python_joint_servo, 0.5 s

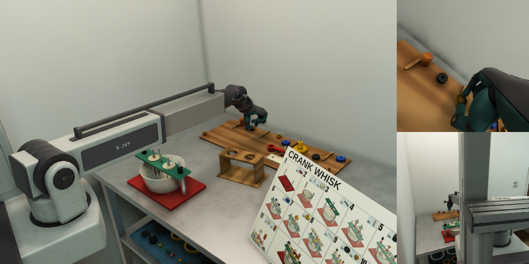R joints -14 84 266 -3 -47 5, 878 209 916, 0 0 -100, 98 18 0, 2, tips 18 31 104, 19 63 105, 7 32 73, -8 28 66, -17 31 58. Torso joints 696. Base. Camera -20 -954 1701, 42 78 -47, 84 -53 -11
arm.servo_j([-0.237, 1.463, 0.266, -0.050, -0.816, 0.081])
arm.gripper.move(0.002)
arm.move_thumb(0.018, 0.031, 0.104)
arm.move_index(0.019, 0.063, 0.105)
arm.move_middle(0.007, 0.032, 0.073)
arm.move_ring(-0.008, 0.028, 0.066)
arm.move_little(-0.017, 0.031, 0.058)
torso.move(0.696)
base.move(0.000, 0.000, 0.000)

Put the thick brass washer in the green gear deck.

arm.servo_j([-0.235, 1.463, 0.266, -0.046, -0.818, 0.077])
arm.gripper.move(0.000)
arm.move_thumb(0.019, 0.032, 0.103)
arm.move_index(0.019, 0.059, 0.103)
arm.move_ring(-0.009, 0.029, 0.065)
arm.move_little(-0.016, 0.031, 0.059)
base.move(-0.003, -0.010, 0.000)
